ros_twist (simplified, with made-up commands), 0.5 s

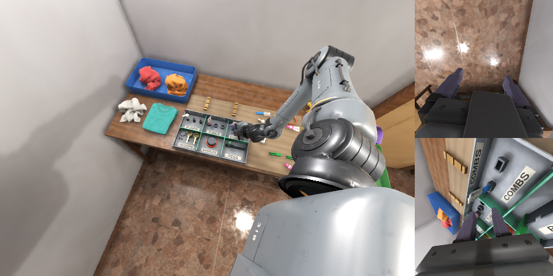R 275 -518 112, 58 -29 -76, -59 49 -64, 36. L 300 400 179, 0 0 -100, 100 0 0, 94. Base. Camera 190 -54 931, 21 -38 -90, -87 -48 0

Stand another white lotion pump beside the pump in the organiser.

right_twist: {linear: {x: -0.255, y: -0.083, z: -0.021}, angular: {x: 1.16, y: -0.30, z: -0.76}}
right_gripper: {position: 0.036}
left_twist: {linear: {x: 0.000, y: 0.000, z: 0.000}, angular: {x: 0.00, y: 0.00, z: 0.00}}
left_gripper: {position: 0.094}
cmd_vel: {linear: {x: 0.000, y: 0.000}, angular: {z: 0.000}}
